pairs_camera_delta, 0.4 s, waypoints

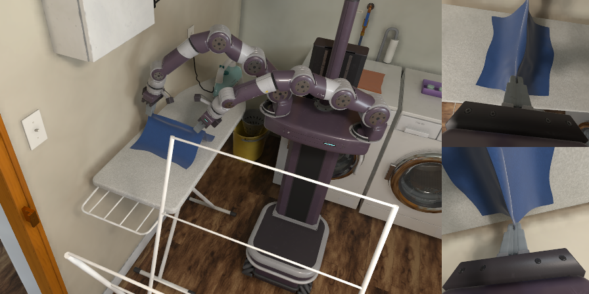R -310 -153 1658, -28 67 68, -44 54 -72, 3. L -95 -77 1580, -55 48 68, 45 -52 73, 2. Camera 1945, 5 -77 -63

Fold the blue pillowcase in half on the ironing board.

R: position x=+14 y=-69 z=-40 rotation rx=-2.7 ry=+4.6 rz=+5.2 grip=+2 | L: position x=+1 y=-52 z=-59 rotation rx=-7.9 ry=+2.7 rz=+6.0 grip=-2
